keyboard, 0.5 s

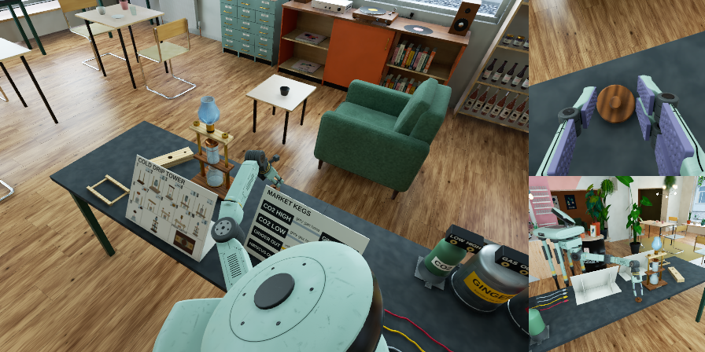R 103 992 1007, 42 84 35, 65 0 -76, 44. Base. Camera 1073, 3 69 72, 100 -5 0

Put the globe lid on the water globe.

> a1 f29 x40
